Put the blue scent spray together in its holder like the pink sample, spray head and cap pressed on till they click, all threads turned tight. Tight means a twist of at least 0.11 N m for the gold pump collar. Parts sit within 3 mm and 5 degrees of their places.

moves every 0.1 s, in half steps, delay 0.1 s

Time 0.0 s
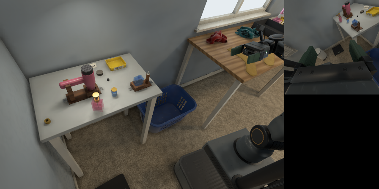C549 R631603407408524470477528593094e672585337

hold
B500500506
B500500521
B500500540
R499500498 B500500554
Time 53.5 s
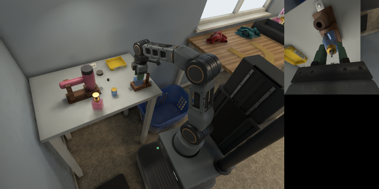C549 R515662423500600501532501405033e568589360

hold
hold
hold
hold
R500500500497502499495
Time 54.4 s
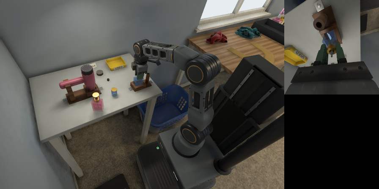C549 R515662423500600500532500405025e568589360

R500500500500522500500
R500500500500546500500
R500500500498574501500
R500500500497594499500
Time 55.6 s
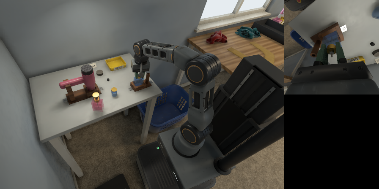C549 R515662423500600500401500487025e568589360

R498500501498606501500
R500500500498606501500
R500500500500606500500
R500500500500604500500
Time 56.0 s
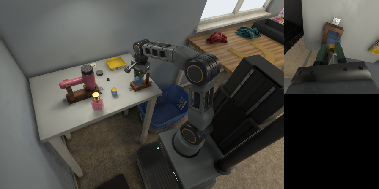C549 R515662423500600500421500561025e568589360

R500500500500604500500
R500500500500606500500
R500500500500606500500
R500500500500602500500
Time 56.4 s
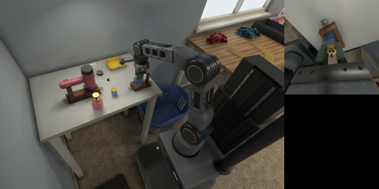C549 R515662423500600500486500599025e568589360

R500500500500584500500
R500500500500476500500
hold
hold
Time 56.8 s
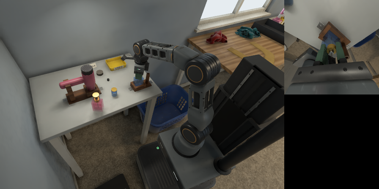C549 R515662423500600500505500600025e567589360

hold
hold
R500500500500500500517
hold
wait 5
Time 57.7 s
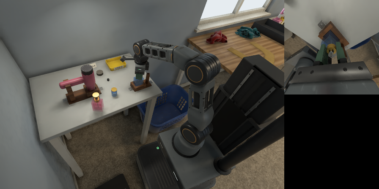C549 R515662423500600500503500600030e567589360

hold
hold
hold
R500480500
R497462499501500502500
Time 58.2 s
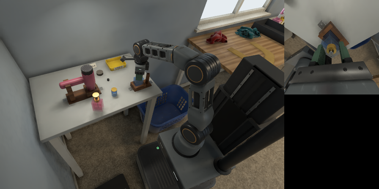C549 R515662423500600500503500600041e567589360

R482452502503504508500
R462458509505506514504
R441476513506510520500
R426498516506514527500
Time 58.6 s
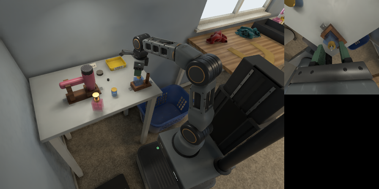C549 R511653424495600502506498600041e568589359

R420510518509516530500
R420514518510514532500
R420516518508514533500
R420518518508514533500
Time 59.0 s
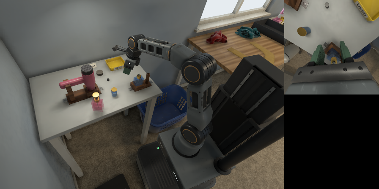C549 R495654427475596509517495598045e564590361

R420522518505514533500
R420524518505514533500
R423526519505512533500
R431530516504512531500
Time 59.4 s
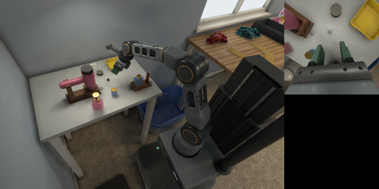C549 R478659431455588517528496596045e559593365

R446536513502510525500
R461540510502506518500
R477538506
R492534503
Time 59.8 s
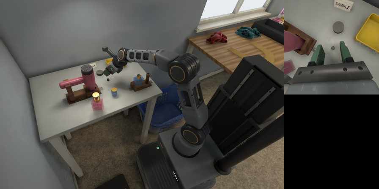C549 R466666434441578522535500594045e553597369

R500522500
hold
R502502499
hold
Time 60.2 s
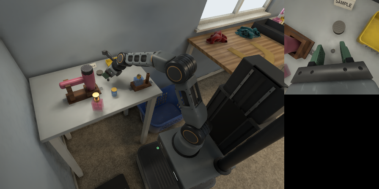C549 R465671434440577522535500594045e552598370

hold
hold
R498512501500500500487
R497524499
R497532499
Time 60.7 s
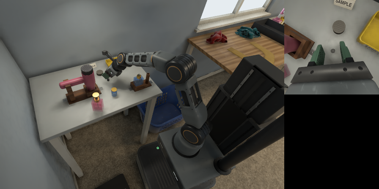C549 R465672434440577522535500594045e552598370

R497530499
R497526499
R497520499
R497514499
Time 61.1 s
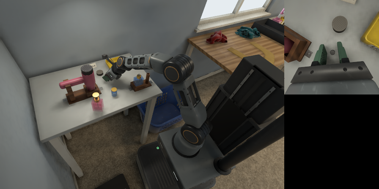C549 R464678434440577522535500594032e550600372

R500508500
hold
hold
hold
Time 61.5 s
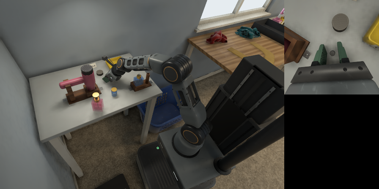C549 R464680434440577522535500594032e549601372

R500500500500502500467
hold
hold
hold
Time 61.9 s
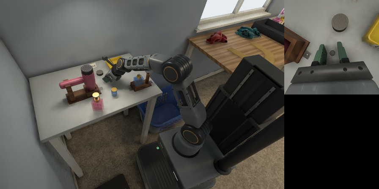C549 R464680434440577523536500593032e549601372

hold
hold
hold
hold
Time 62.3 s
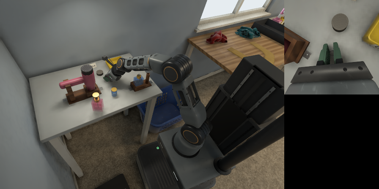C549 R464680434440577523536500593013e549601372

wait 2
R500478500
R504456499
R518434495
R535426491500502500500
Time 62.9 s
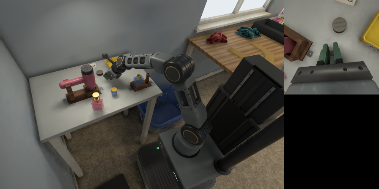C549 R465674434440577523536500593013e550599371

R556424483500506500500
R573432479500508500500
R585440479500508500500
R589450478499510498500
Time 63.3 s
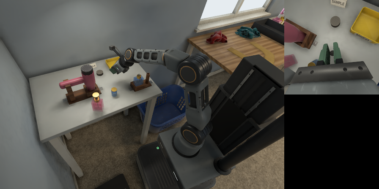C549 R478658431441576526540500592013e562591362

R594458477499510498500
R592464476499510498500
R591468477500510500500
R586472478500508500500
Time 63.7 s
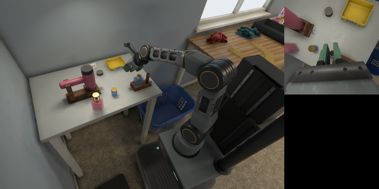C549 R497649426443577530546500589013e576586350

R580476479499508498500
R572480482499508498500
R565490485500508500500
R554502487500506500500
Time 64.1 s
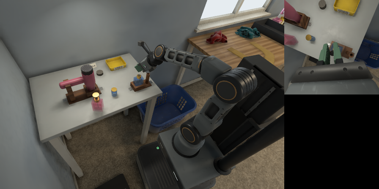C549 R514644421445577533552500586013e586585337

R532516493
R511524498
R500520500
R500510500
